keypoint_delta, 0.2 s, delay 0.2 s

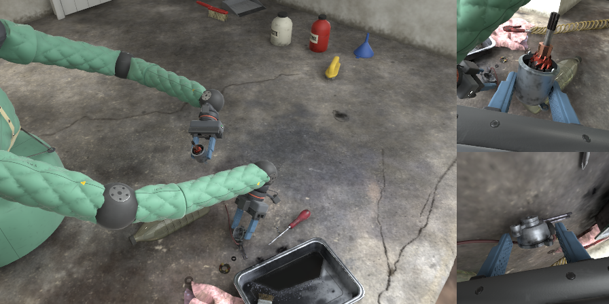R 20 1058 787, -36 79 -50, 57 -24 -79, 63. L -111 872 961, -16 43 -89, -95 17 26, 45. Camera 1093, -1 67 75, 100 2 0

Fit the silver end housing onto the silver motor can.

R498508497501500501501500501 L500500500510497498491501503
